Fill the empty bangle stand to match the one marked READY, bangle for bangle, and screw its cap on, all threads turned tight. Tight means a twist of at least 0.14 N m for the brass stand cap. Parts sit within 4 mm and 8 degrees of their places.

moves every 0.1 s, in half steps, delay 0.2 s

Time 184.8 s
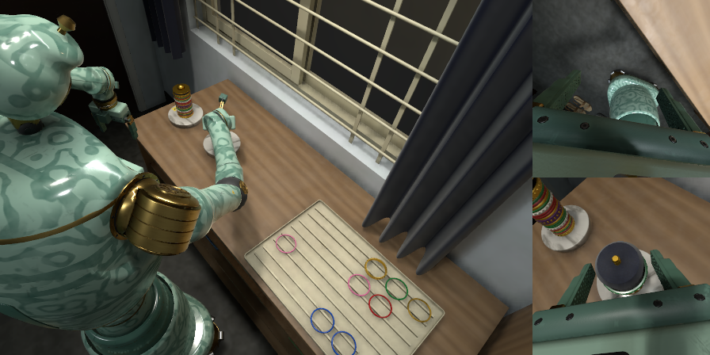C551 R467716485494568573600500508081e485676375 L382707458500600500596500474110e314635441

R515456424e535534435
R541468419500506500500
R567488423500510500500
R585502430500514500500
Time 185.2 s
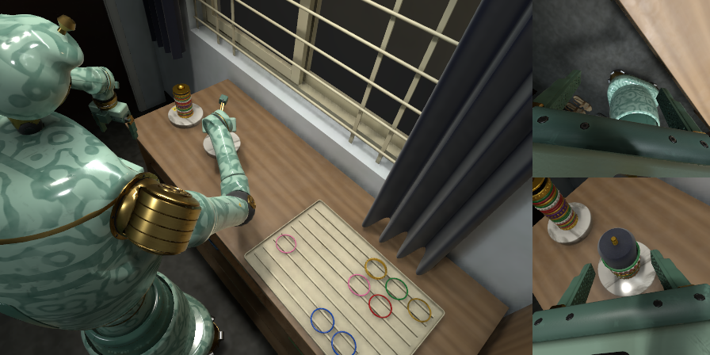C551 R468710476494568573600500508081e491681365 L382707458500600500596500474110e314635441

R592510434500518500500e541510427
R593512436500518500500e535506429
R593512436500518500500e537500428
R595512436500518500500e538496430
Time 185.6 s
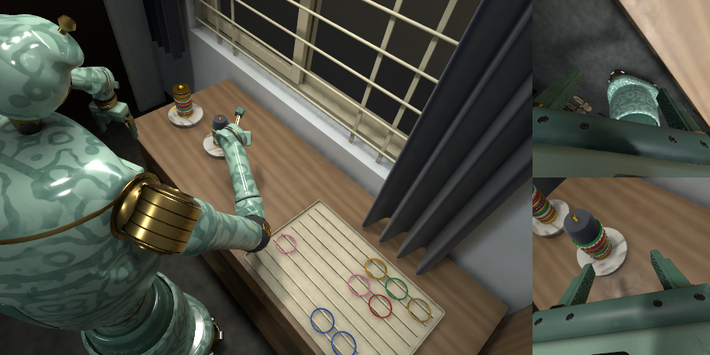C551 R486708458502568573600500498081e501685349 L382707458500600500596500474110e314635441

R595512436500520500500e536492431
R592512434500520500500e532488434
R591512435500518500500e528484435
R591512435500518500500e527480437
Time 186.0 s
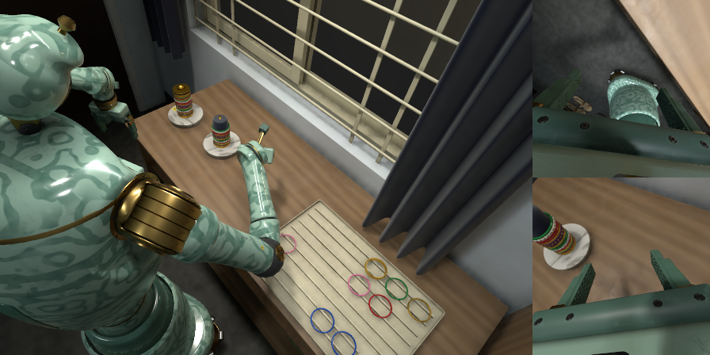C551 R506711444512568572599500484081e509684333 L382707458500600500596500474110e314635441

R590512433500518500500e525478438
R589514431500518500500e523476438
R588512432499518498500e520472441
R587512430499520498500e516470444
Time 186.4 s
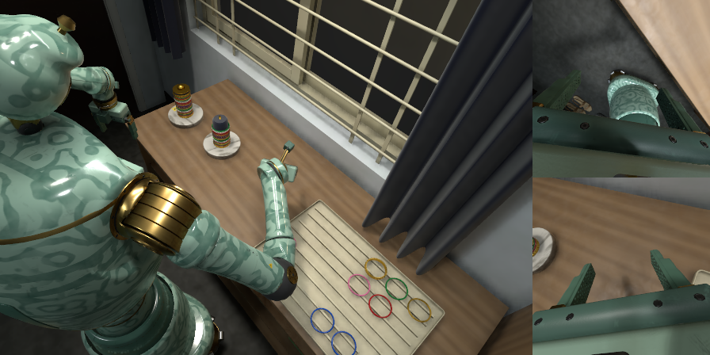C551 R524713431520568570596500472081e515679318 L382707458500600500596500474110e314635441

R587512428500520500500e515470446
R584512424500520500500e512472449
R584512424500522500500e506474453
R583512422500528500500e498484459
